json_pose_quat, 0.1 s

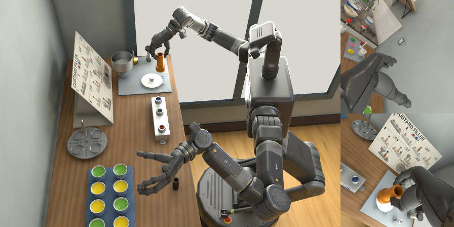R 509 -206 231, 0 -1 -100, 96 29 0, 26, tips 15 26 124, 23 67 125, 5 67 125, -10 43 56, -22 42 51. L 476 559 399, 98 19 2, 19 -98 3, 96, tips 15 12 123, 21 -106 124, 4 -106 125, -13 -107 122, -28 -104 102. Base. Camera 342 1149 1302, 6 -68 -73, -99 -10 1
{"right": {"position": [0.509, -0.206, 0.231], "rotation": [0.002, 0.594, 0.805, -0.002], "gripper": 0.026, "thumb": [0.015, 0.026, 0.124], "index": [0.023, 0.067, 0.125], "middle": [0.005, 0.067, 0.125], "ring": [-0.010, 0.043, 0.056], "little": [-0.022, 0.042, 0.051]}, "left": {"position": [0.476, 0.559, 0.399], "rotation": [0.057, -0.696, -0.075, -0.712], "gripper": 0.096, "thumb": [0.015, 0.012, 0.123], "index": [0.021, -0.106, 0.124], "middle": [0.004, -0.106, 0.125], "ring": [-0.013, -0.107, 0.122], "little": [-0.028, -0.104, 0.102]}, "base": [0.000, 0.000, 0.000]}

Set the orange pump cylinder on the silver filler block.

{"right": {"position": [0.505, -0.164, 0.222], "rotation": [-0.001, 0.521, 0.853, 0.002], "gripper": 0.011, "thumb": [0.017, 0.046, 0.118], "index": [0.022, 0.057, 0.122], "middle": [0.005, 0.056, 0.121], "ring": [-0.010, 0.043, 0.055], "little": [-0.021, 0.041, 0.051]}}
